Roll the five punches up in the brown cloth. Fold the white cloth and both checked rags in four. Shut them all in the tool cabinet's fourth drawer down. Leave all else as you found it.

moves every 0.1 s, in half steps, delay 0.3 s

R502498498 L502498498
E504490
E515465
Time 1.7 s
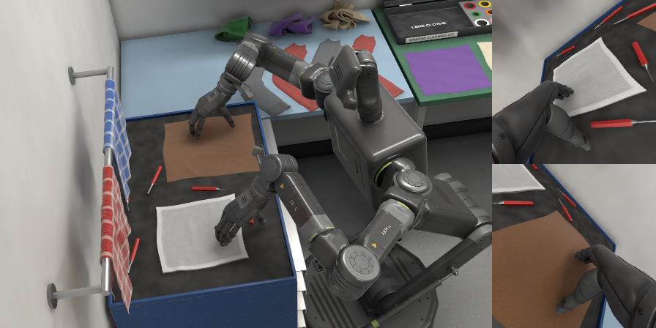C546 R454829601500600500406500465096t515488623i521606624m504606625r487607622l472604602e487815680 L475829505500600500594500534096t515512623i521394624m504394625r487393622l472396602e539799448

E528433
E539408
E541401
E535417
hold
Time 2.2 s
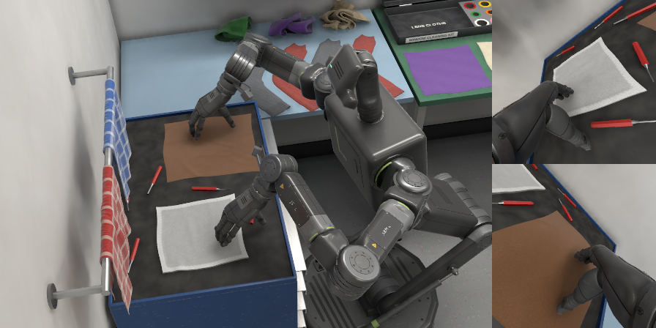C546 R454829600500600500406500465096t515488623i521606624m504606625r487607622l472604602e487815680 L475829505500600500594500534096t515512623i521394624m504394625r487393622l472396602e539799448

hold
hold
hold
hold
hold
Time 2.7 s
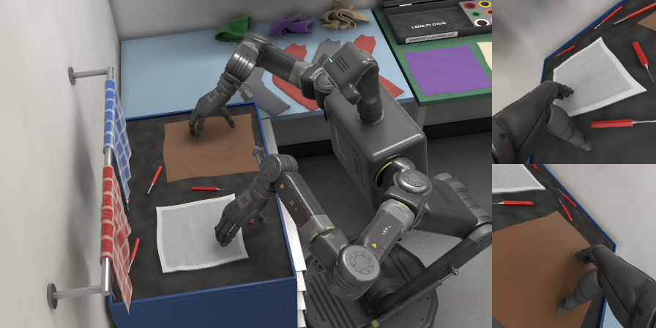C546 R454829600500600500406500465096t515488623i521606624m504606625r487607622l472604602e487815680 L475829505500600500594500534096t515512623i521394624m504394625r487393622l472396602e539799448

hold
E504499
E521497
E551494
E586491
E616488
E636487
E642486
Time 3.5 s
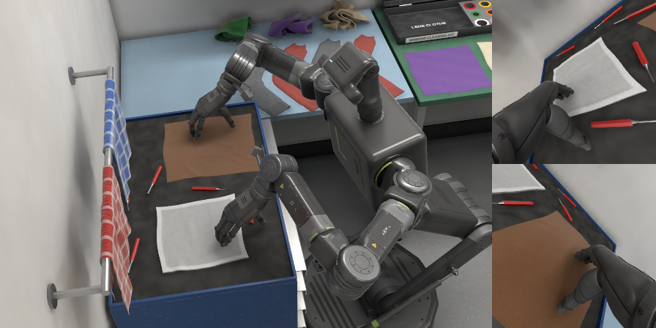C546 R454829600500600500406500465096t515488623i521606624m504606625r487607622l472604602e487815680 L475829505500600500594500534096t515512623i521394624m504394625r487393622l472396602e539799448

L503498500 E634487
E611489
E577492
hold
hold
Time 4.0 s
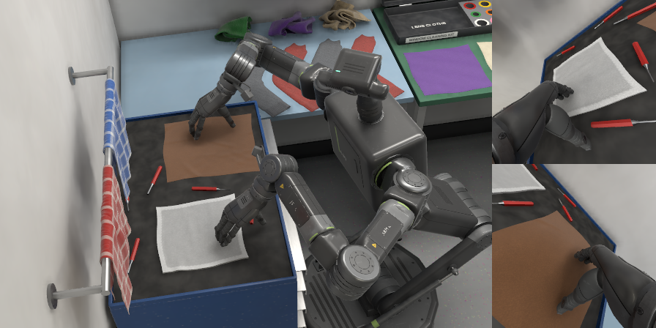C546 R454829600500600500406500465096t515488623i521606624m504606625r487607622l472604602e487815680 L475829505500600500594500534096t515512623i521394624m504394625r487393622l472396602e539799448

hold
hold
hold
hold
hold
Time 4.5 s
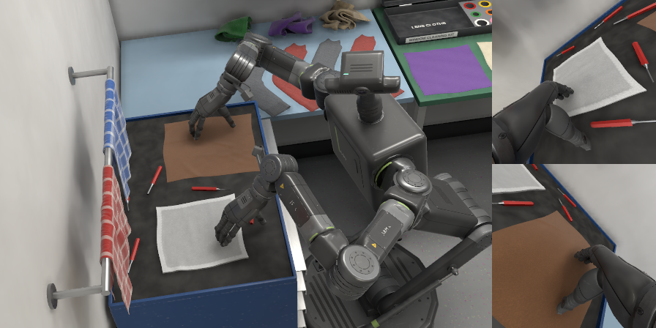C546 R454829600500600500406500465096t515488623i521606624m504606625r487607622l472604602e487815680 L475829505500600500594500534096t515512623i521394624m504394625r487393622l472396602e539799448

E491496
E468483
E435464
E402445
E378431
E371427
E381433
E410449
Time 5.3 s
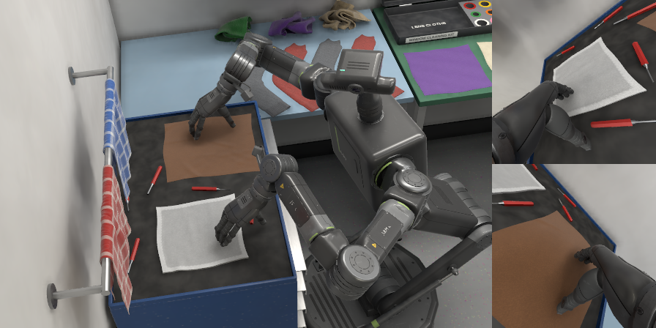C546 R454829600500600500406500465096t515488623i521606624m504606625r487607622l472604602e487815680 L475829505500600500594500534096t515512623i521394624m504394625r487393622l472396602e539799448

E446469
hold
hold
hold
hold
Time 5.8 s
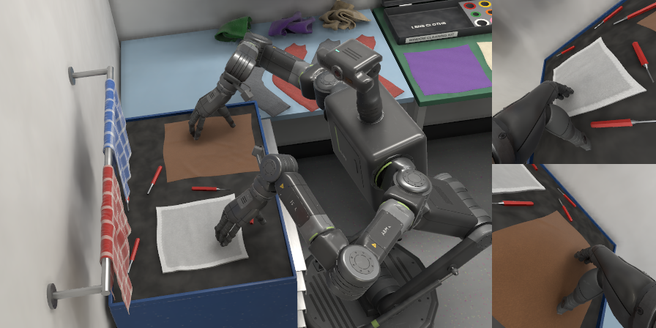C546 R454829600500600500406500465096t515488623i521606624m504606625r487607622l472604602e487815680 L475829505500600500594500534096t515512623i521394624m504394625r487393622l472396602e539799448

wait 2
E496502
E481509
E454521
E421535
E389549
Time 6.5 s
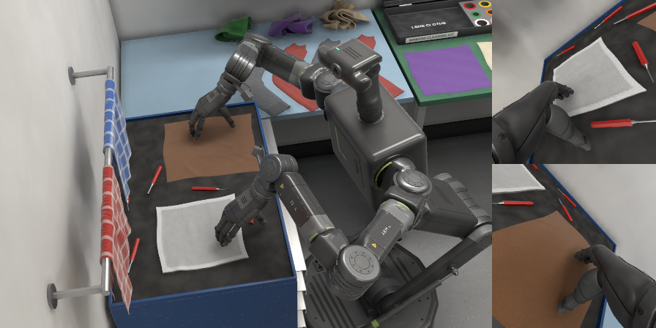C546 R454829600500600500406500465096t515488623i521606624m504606625r487607622l472604602e487815680 L475829505500600500594500534096t515512623i521394624m504394625r487393622l472396602e539799448

E364560
E347567
E342570
E347568
E361562
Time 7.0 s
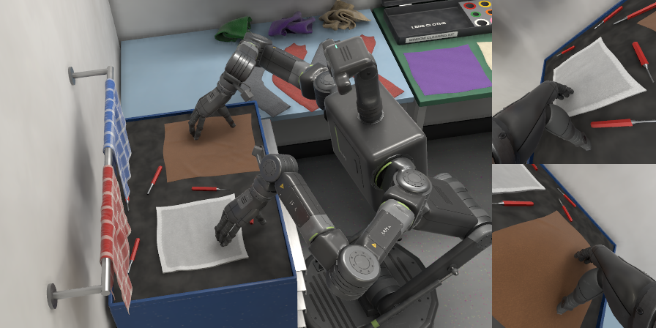C546 R454829600500600500406500465096t515488623i521606624m504606625r487607622l472604602e487815680 L475829505500600500594500534096t515512623i521394624m504394625r487393622l472396602e539799448

E385551
E417537
hold
hold
hold
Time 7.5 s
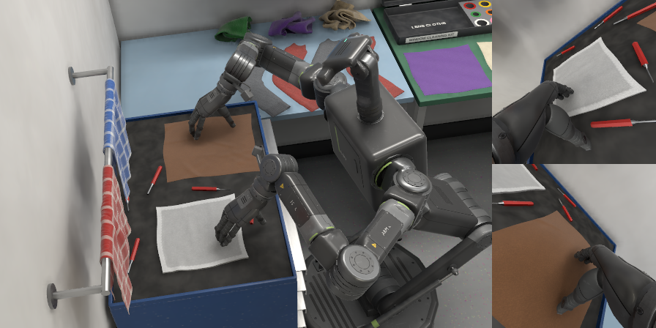C546 R454829600500600500406500465096t515488623i521606624m504606625r487607622l472604602e487815680 L475829505500600500594500534096t515512623i521394624m504394625r487393622l472396602e539799448

hold
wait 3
R503494500 L503496500
R504484501e500496497 L503484500e497506503
R506468500500500503500e500488494 L504468501500500503500e496504507
R506452500e503476491 L506452500e497494511
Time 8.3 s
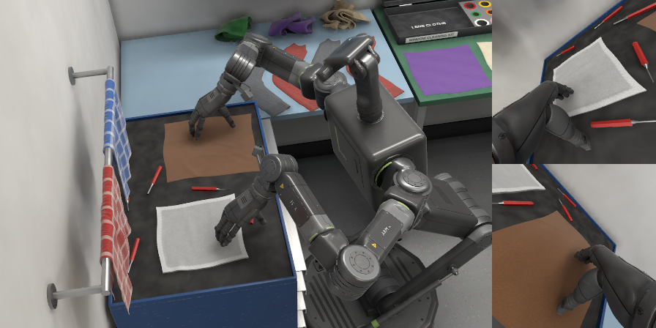C546 R454829600500600500406500465096t515488623i521606624m504606625r487607622l472604602e487815680 L475829505500600500594500534096t515512623i521394624m504394625r487393622l472396602e539799448

R506442500e501466490 L506444500e500482514
R503436500e501460487 L504436499e499474516
R501444499e501462490 L503444500e500474514
R500452497e504464493 L501454499e503474511
R501454499e506462494 L500454497e503472511
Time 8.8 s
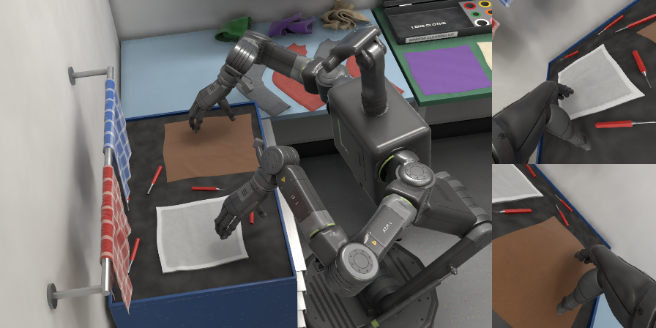C546 R455821601499600500406499465096t515488623i521606624m504606625r487607622l472604602e487810678 L476820506499600500594501534096t515512623i521394624m504394625r487393622l472396602e538798450

R503458500e507464496 L501458499e503474511
R503456500e506464494 L503458500e503474511
R501454499e504464493 L501456499e502474513
R500456497e504464493 L501456499e502476513
R500460497e506468494 L501462499500500500500e500480514
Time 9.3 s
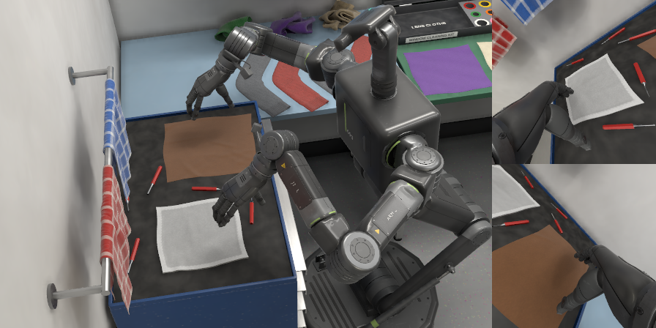C546 R455809601499600500406499465096t515488623i521606624m504606625r487607622l472604602e488801676 L475808506499600500594501534096t515512623i521394624m504394625r487393622l472396602e539791453

R501470499501500499500e508472497 L501472499e502488513
R501484499e504488496 Le497504511
Re500500497 L501496499501500499500
hold
L501494499500500500500
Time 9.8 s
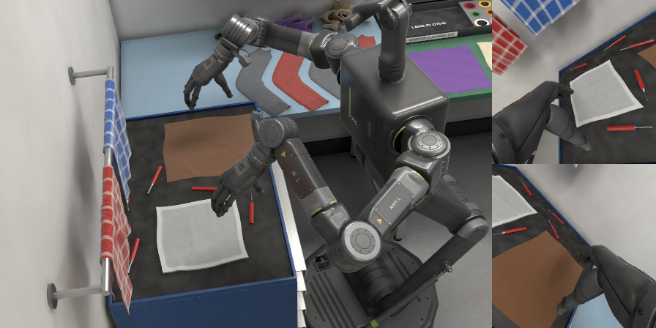C546 R454800601499600500406499465096t515488623i521606624m504606625r487607622l472604602e489793675 L475799506499600500594501534096t515512623i521394624m504394625r487393622l472396602e539786456

L503494500
hold
B500499497
B501494485
B502487467
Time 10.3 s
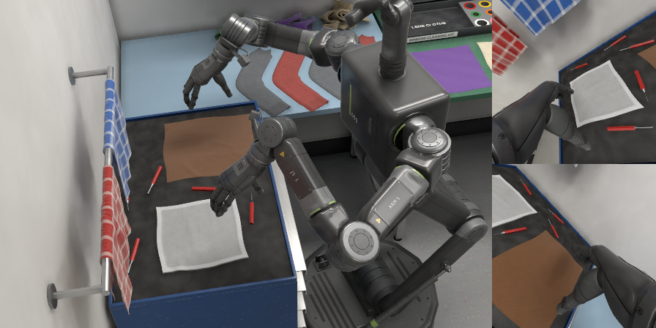C546 R454799601500600501406500465096t515488623i521606624m504606625r487607622l472604602e489793674 L475799505500600500594500534096t515512623i521394624m504394625r487393622l472396602e539787456

B503481450
B504477441
B504477442
B503481453
B501489470
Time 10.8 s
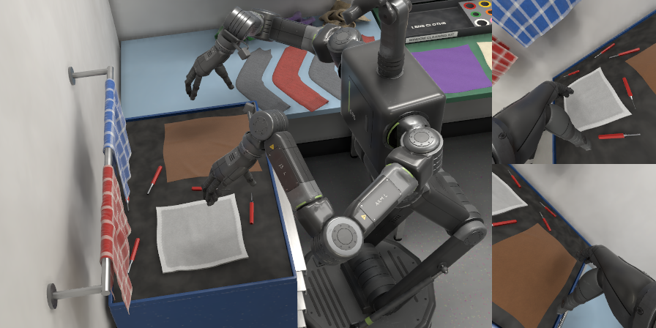C546 R455799613500600501404500473096t515488623i521606624m504606625r487607622l472604602e496793685 L468799517500600501596500527096t515512623i521394624m504394625r487393622l472396602e527787464

R507494490500500500500
hold
hold
hold
hold
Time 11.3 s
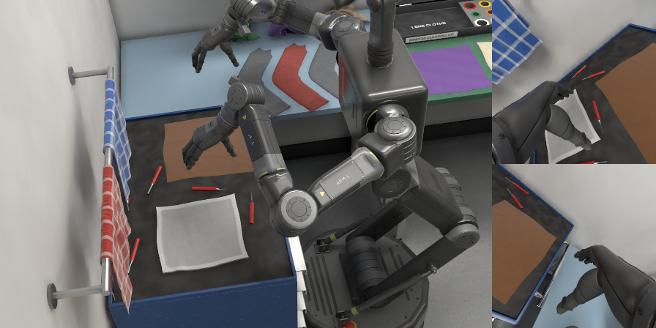C546 R458799640500600500401500487096t515488623i521606624m504606625r487607622l472604602e509793702 L457799542500600500599500513096t515512623i521394624m504394625r487393622l472396602e509787479

hold
hold
hold
hold
E504501
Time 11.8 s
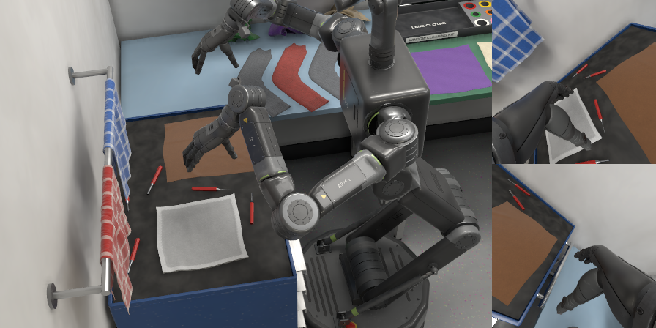C546 R458799638501600500401501487096t515488623i521606624m504606625r487607622l472604602e509793702 L457799541500600500599500513096t515512623i521394624m504394625r487393622l472396602e509787479

E522507
E552516
E586526
E617535
E638542
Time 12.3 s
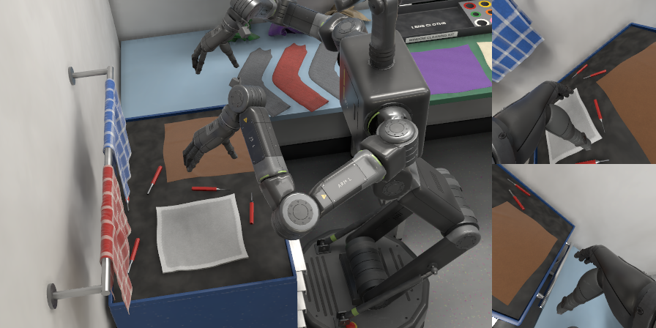C546 R458799638501600500401501487096t515488623i521606624m504606625r487607622l472604602e509793702 L457799541500600500599500513096t515512623i521394624m504394625r487393622l472396602e509787479

E649546
E646545
E632540
E606532
E571522
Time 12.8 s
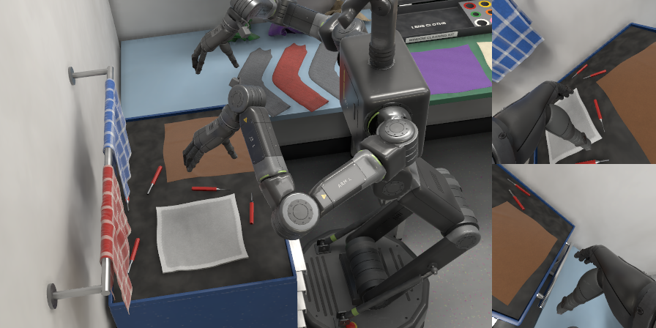C546 R458799638501600500401501487096t515488623i521606624m504606625r487607622l472604602e509793702 L457799541500600500599500513096t515512623i521394624m504394625r487393622l472396602e509787479

hold
hold
hold
hold
hold
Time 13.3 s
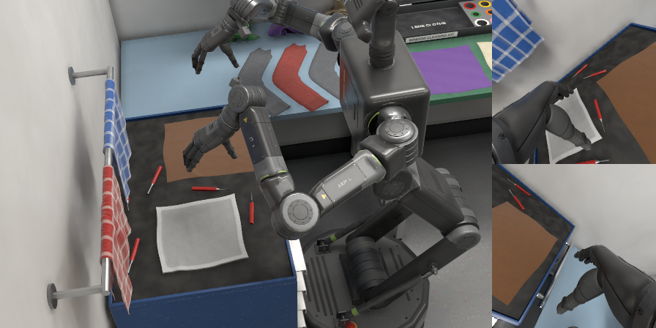C546 R458799638501600500401501487096t515488623i521606624m504606625r487607622l472604602e509793702 L457799541500600500599500513096t515512623i521394624m504394625r487393622l472396602e509787479

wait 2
Lm500502500
Li498500500m500519499r500511501l500502501
Li496500500m500544485r500542494l502524507
Li495500500m501554462r502563467l506554496
Lm502539457r503549448l507560468
Li498500500m502516470l505537455
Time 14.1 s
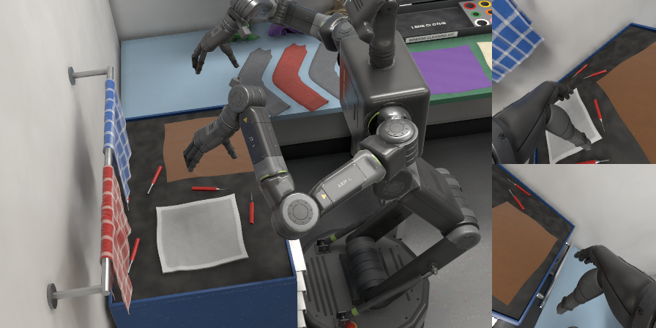C546 R458799638501600500401501487096t515488623i521606624m504606625r487607622l472604602e509793702 L457799541500600500599500513096t515512623i520394624m504407625r487402622l472398604e509787479

Lm501504488l501510466
Lm500501494l500500486
Lm500500496r500500498l500498495
Rm500498500 Lr500499496l500499497
Ri498500500m500481499r500489501l500498501
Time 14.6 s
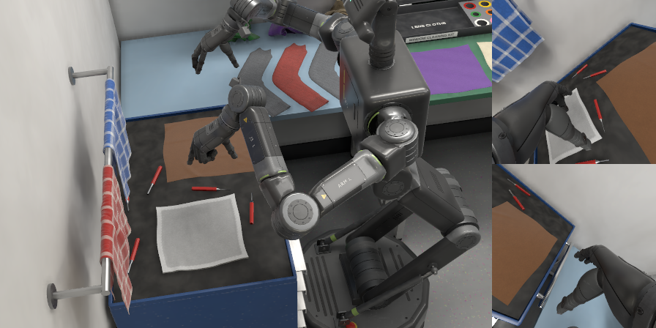C546 R458799638501600500401501487096t515488623i521606624m504606625r487607622l472604602e509793702 L457799541500600500599500513072t515512623i515395624m506456578r490460571l479462564e509787479

Ri496500500m500456485r500458494l502476507 Lr500500498
Ri495500500m502446462r502437467l506446496 Lr500500499
Rm502461457r503451448l507440468
Ri498500500m502484470l505463455
Rl501490466
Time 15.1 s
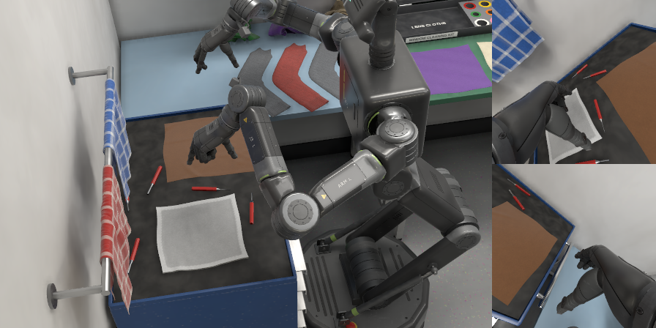C546 R458799638501600500401501487085t515488623i518605624m504571616r487575619l473588608e509793702 L457799541500600500599500513072t515512623i515394624m506456575r490460567l478461560e509787479

Rm500499494
Ri500499500m500500496r500501495l500501494
R499500492t500506501i500494501m500500497 L499500496t500494502i500505502
R492504481500502500500t500511501i500489501 L491504489500502500500t500489502i500511502e508494489
R484508466500504500500t500512501i500486498 L481510477t500489501i500511501e515488480
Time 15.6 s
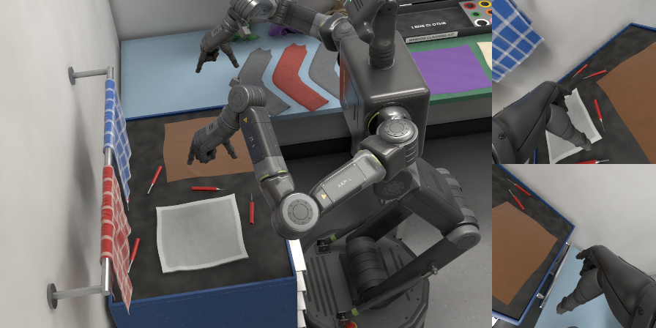C546 R458799638501600500401501487072t515488623i515605624m506544576r490539570l478538562e509793702 L457799541500600500599500513072t515512623i515394624m506456575r490460566l478461560e509787479

R476512452500506500500t500511499i500486492e464496467 L472514468500504500500t500490499i500512496e517490476
R471514444500508500500t500511493i500486484e460490464 L467516463500504500500t500492495i500510491
R471516444500508500500t500513485i501489486 L467516463500506500500t499490490i500512484
R471516444500508502500t500510484i501490491 L464516465t501488483i501511486
R471516444500508502500t500508489i501490497 L466516465502504502500t501490487i501510492
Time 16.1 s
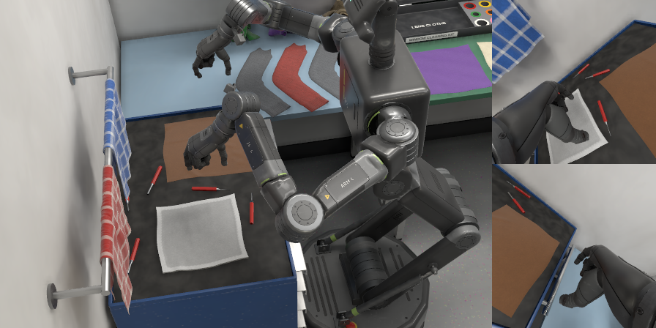C546 R454801631501600500401501490045t515504624i515585619m506544574r490540566l479539560e504793698 L453801537500600500599500511049t515498624i515411623m506456575r490460566l478461560e511786476

R471516444500508502500t501511496i500495500 L466518465502506502500t501489492i501510498
R471518442500508500500t502510498i501495500 L467518463t501490498i501505500
R471516442500508500500t501508499i500496500 L464516465500504500500t501490499i501505500
R469516443500508500500t500498499i501497499m500500499r500500499 L464516465500504500500t499500499i500503499m500500499l501500499
R469516445502508502500t500506498i502489496m500500497r500500497l501501498 L466516465500506500500t500495497i502510496m500500497r500500498l501500498
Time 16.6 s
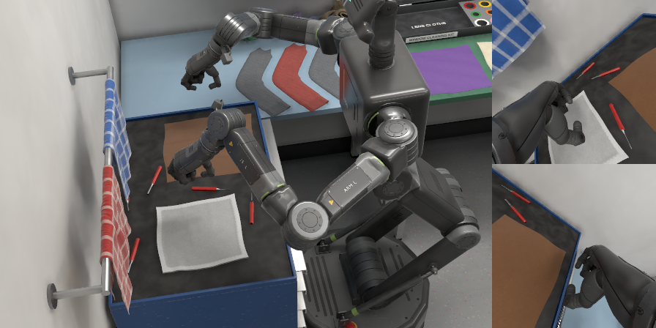C546 R446806618500600500400500497020t516522607i517570608m506544574r490540566l479539560e494794686 L444806528500600500600500507022t517480607i517429608m506456575r490460566l478461560e514788473

R471516446500508502500t500501500i500499500m500500501r499500500l500501500 L466516465500506502500t500502500i500502500m500501500r499500500l501500500
R473516444500508502500t500502501m500500501r500500501 L466516467t501498501m500500501l500500501
R471516444500508500500l500500501 L464518465500504502500t500498500i500501500m500500501l500500501
R471516446500508500500 L466518467500504500500t501490497i502510496m500500497r500500497l500500498
R469516445500508502500 L466516467500506500500t500499500i500501500m500500501r501500500l501500500
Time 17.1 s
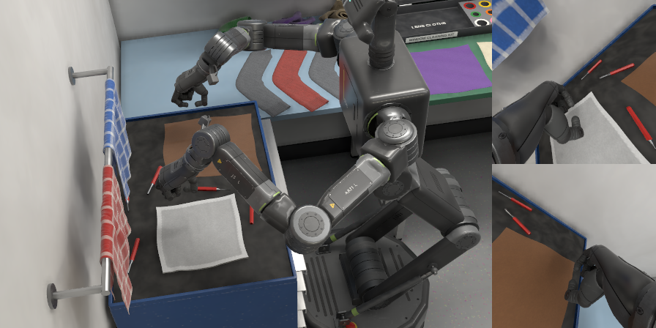C546 R439810605501600500400501503009t517528605i518561606m506544573r490540565l479539559e486795672 L436810520500600500600500503011t517473605i518437606m506457573r490460565l479461559e515790472

R471516446500508502500 L466516467i499495502m500500501l500500501
R471516444500508502500 L464516467500504502500l500500501
R471516446500508502500e487494444 L464516467500504502500
R471516446500508502500 L466514467500506502500
R469516447500508500500 L466516467
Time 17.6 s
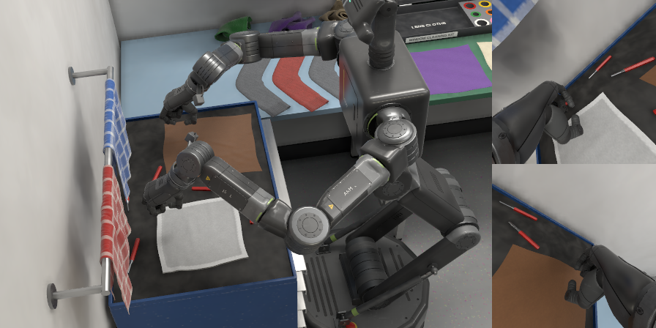C546 R431815590501600501401501510012t517528607i517566607m506544574r490540566l479539560e481796658 L426815511501600500600499499010t517471606i518436607m506457574r490460566l479461560e515792473

R471516446498506500500 L466516467500504500500
R471516446498508502500 L464518467498504500500
R471518446500508502500 L464516469498506502500
R471518446500508502500 L466514469
R471516446500508502500 L466514469500504502500
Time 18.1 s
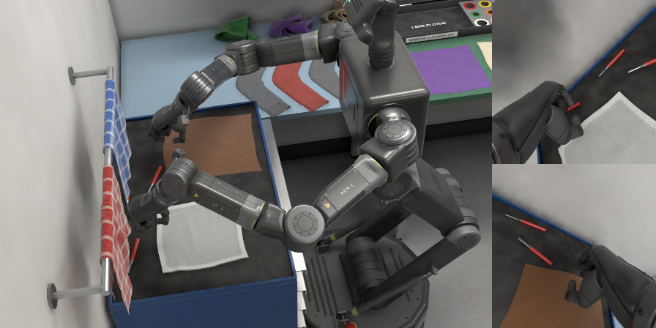C546 R423819576501600500401501516012t517528607i517566607m506544574r490540566l479539560e479795643 L417820503501600501600499495011t517472606i518434608m506457574r490460566l479461560e513793475

R472514450500506502500 L468514470500504500500
R475512456500506500500e508478439 L471512474500504500500
R482510467e506476452 L478508481500504500500
R487506476498504502500e506478467 L486506486
R494502487 L493502493
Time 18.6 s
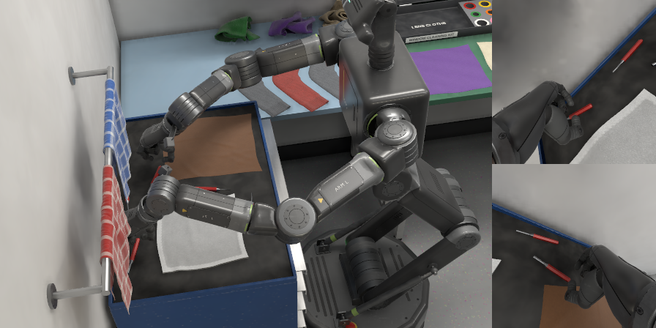C546 R415824563500600501403500522012t517528607i517566607m506544574r490540566l479539560e479793626 L408824494501600500600500491011t517472606i518434608m506457574r490460566l479461560e508792481

R499500496500502502500
hold
hold
L502498502
hold
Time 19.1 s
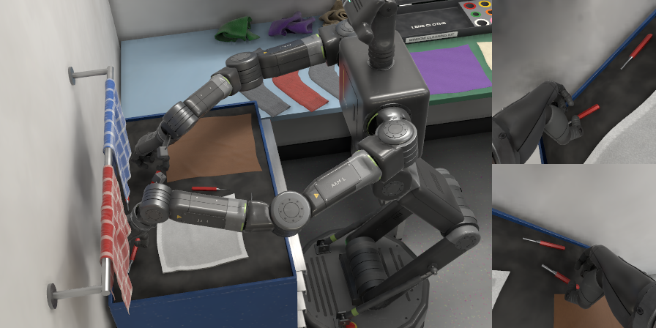C546 R413825558500600500403500525012t517527607i517566607m506544574r490540566l479539560e480789619 L405826491500600500599500489011t517472606i518434608m506457574r490460566l479461560e505791485

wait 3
R503496504 L503494504
L503492504
hold
hold
R502496502
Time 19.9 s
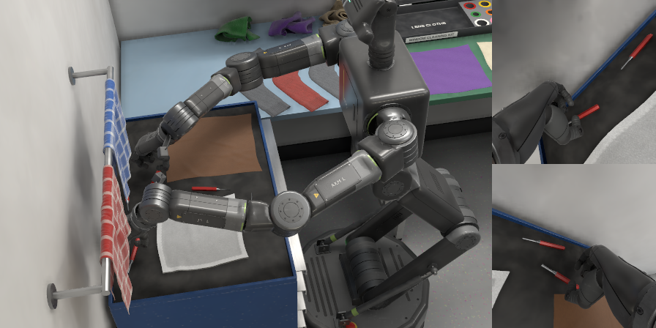C546 R413825559500600500403500525012t517527607i517566607m506544574r490540566l479539560e480789619 L405826492500600500599500490011t517472606i518434608m506457574r490460566l479461560e505791485

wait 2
R504500503 L503500504
R504504503e500496500 L503504504
R501508504e500494502 L504508503
R499508504e500494502 L504508503
R501510504e500498500 L504510503
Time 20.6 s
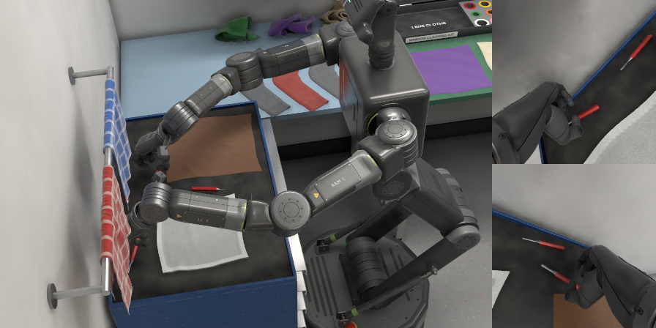C546 R413825558500600500403500525012t517527607i517566607m506544574r490540566l479539560e480789619 L405826492500600500599500490011t517472606i518434608m506457574r490460566l479461560e505790485

R502510502e500500498 L502510502
R502510502e500500498 L502510502500500502500
R502510502e500500498 L501510504
R502508502e500500498 L504510503
R502508502498500500500e500500498 L504508503
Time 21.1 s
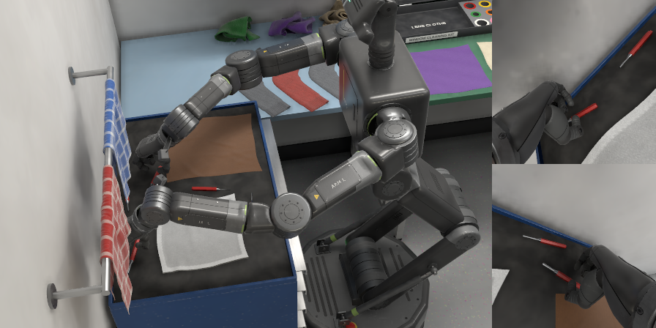C546 R413828559500600500403500525012t517527607i517566607m506544574r490540566l479539560e480788620 L405828492500600500599500490011t517472606i518434608m506457574r490460566l479461560e506792484

R502510502e500500498 L504510503
R502512502e500500498 L502508502
R504512503e500500498 L502512502
R504510503e500498498 L502510502
R502508502e500496498 L502508502
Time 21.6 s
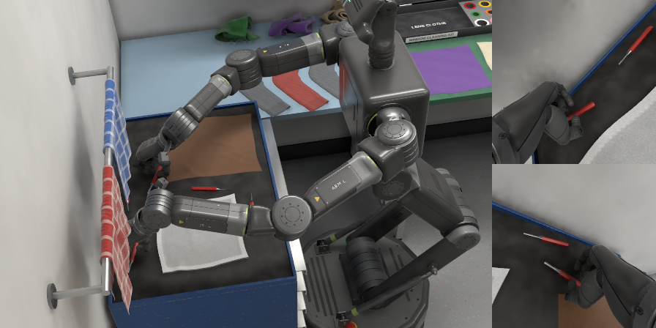C546 R413831558500600500403500525012t517527607i517566607m506544574r490540566l479539560e480788620 L405831492500600500599500490011t517472606i518434608m506457574r490460566l479461560e506794484

R502506502e500496498 L504506503
R501504504e499496496 L504504503
hold
hold
hold
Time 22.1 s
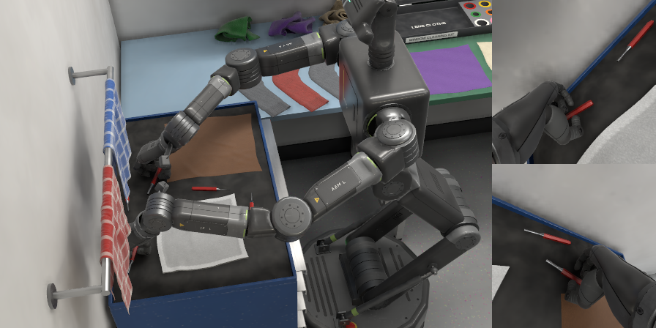C546 R413834559500600500403500525012t517527607i517566607m506544574r490540566l479539560e480788621 L405834492500600500599500490011t517472606i518434608m506457574r490460566l479461560e506795484

hold
R502498502 L502498502
R502500502
L502500502
R504502503
L504500503
hold
R502500502 L504500503
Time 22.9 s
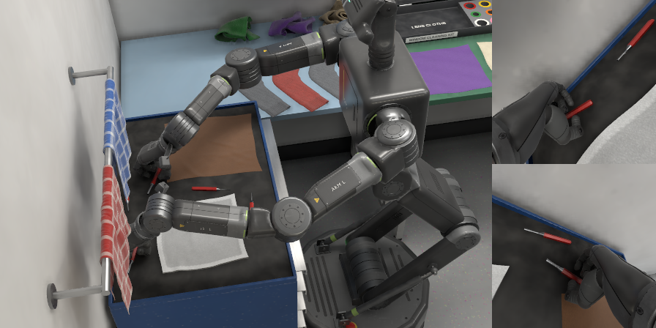C546 R413835559500600500403500525012t517528607i517566607m506544574r490540566l479539560e480787621 L405835492500600500599500490011t517472606i518434608m506457574r490460566l479461560e506795484

R502502502 L502500502
L502502502
R502500502
R502500502
hold
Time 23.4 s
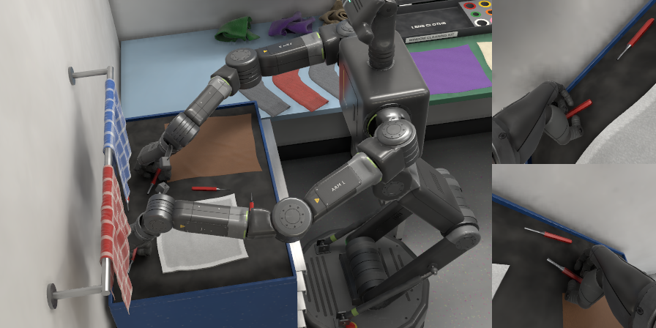C546 R413835559500600500403500525012t517527607i517566607m506544574r490540566l479539560e480788621 L405835492500600500599500490011t517472606i518434607m506457574r490460566l479461560e506796484

Rt501500500
Lt500501500i499499501
hold
Rt500505500i500496501 Lt500495500i500504501
hold
Ri500495501 Lt500496500i500505500
Rt500502500i500495500 Lt500498500i500505500
Rt500502500i500495500 L504500503
Rt500502500i500495500 Lt500498500i500504500
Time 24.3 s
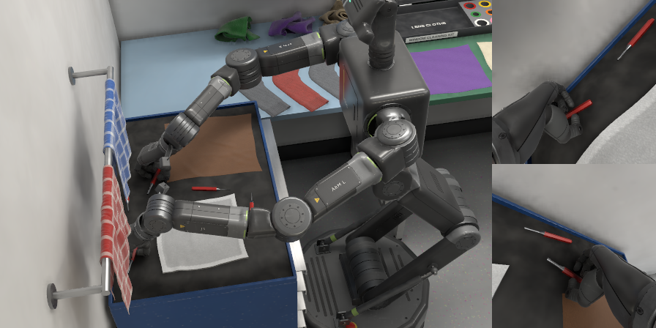C546 R413836559500600500403500525006t517531607i518563608m506544574r490540566l479539560e480788621 L405835492499600500599501490006t517468606i518437607m506457574r490460566l479461560e506796484

Rt500503500i500495500 Lt500498500i500504500
Rt500499500i500499500 Lt500497500i500504500
Rt501501498i501498498m500500499r500500499l500500499 Lt500500499i500501499
Rt501502498i501497498m500500497r500500497l500500497 Lt501498498i501502498m500500497r500500497l500500498
Rm500500497l501500497 Ll501500497
Rt500503499i500497499m500500497r500500497 Lt501497499i501503499m500500497r500500497
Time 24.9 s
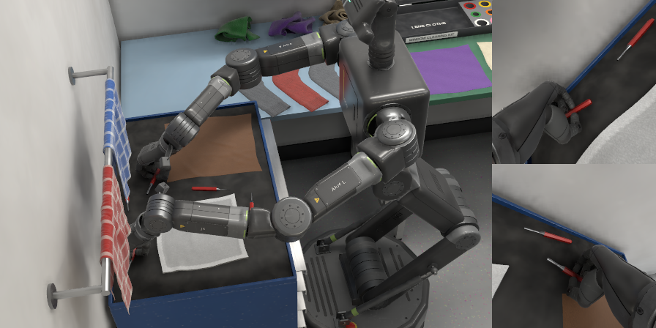C546 R413835559500600500403500525001t517534607i518557608m506543574r490540566l479539560e480788621 L405835492499600500599501490001t517466607i518442608m506457574r490460566l479461560e506796484

Rm500500497r500500497l501501498 Li500503500m500500497r500500497l501499497
Rm500500497l500500498 Lm500500497
R502500502t500503499m500500497r500500497l500500498 Lm500500497r500500497l500500498
Rm500500497l500500498 Lt500497499i500504499m500500497r499500497l500500498
hold
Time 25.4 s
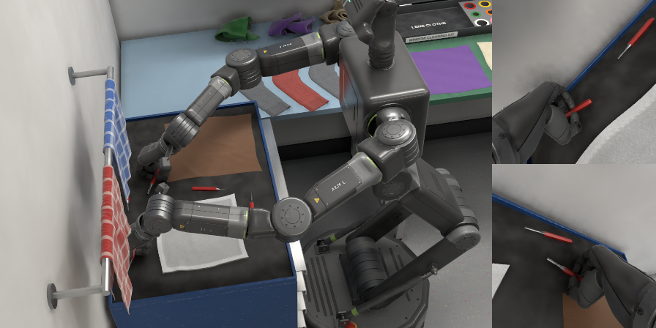C546 R413836559500600500403500525001t518534606i519557607m506544570r490540562l479540556e480788621 L405835492500600500599500490001t518465606i519443607m506457570r491460562l479461556e506796484

Rm500501498r500501498l500501498 Lm500499498r500499498
Lm500499498l500499499
hold
Rr499502499 Lr499498499l500499499
hold
hold
